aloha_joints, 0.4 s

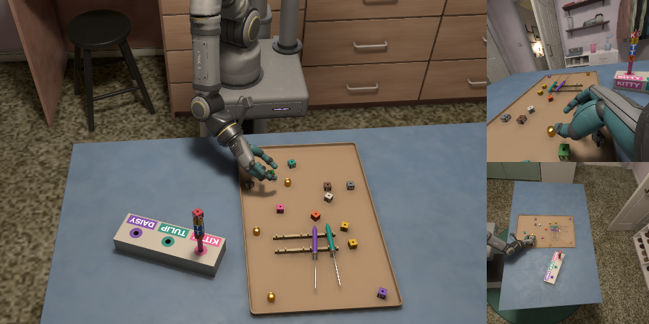R joints 33 24 15 135 -71 -48 87, 454 56 894, 12 81 -58, 99 -14 0, 13, tips 13 21 104, 13 57 105, 6 36 62. Torso joints 516. Base. Camera 1356 -87 1852, -70 6 -71, 8 100 0
[0.575, 0.422, 0.260, 2.358, -1.246, -0.835, 1.523, 0.16, 0.013, 0.021, 0.104, 0.013, 0.057, 0.105, 0.006, 0.036, 0.062, 0.516, 0.000, 0.000, 0.000]

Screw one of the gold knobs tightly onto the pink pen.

[0.567, 0.476, 0.260, 2.371, -1.200, -0.854, 1.442, 0.16, 0.013, 0.022, 0.104, 0.013, 0.057, 0.105, 0.006, 0.036, 0.061, 0.516, 0.000, 0.000, 0.000]
